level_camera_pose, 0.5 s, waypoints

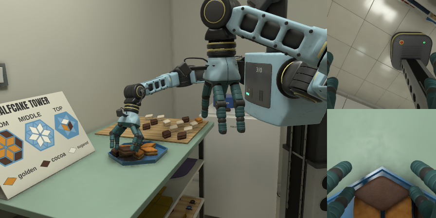R -162 348 961, -18 88 -45, -92 1 39, 70, tips 19 -43 131, 19 43 131, -19 44 131, -19 -43 131. L 120 148 564, 0 100 0, -12 0 99, 112, tips 19 66 131, 19 -66 131, -19 -66 131, -19 66 131. Base. Camera 419, -1 21 98, 100 4 0
R459587490482588455408501539070t500500500i500500500m500500500r500500500 L530537391500600500488500599112t500500500i500500500m500500500r500500500 B500500500

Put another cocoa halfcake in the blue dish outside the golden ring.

R459595490481587455408501539081t500494500i500506500m500498500r500502501
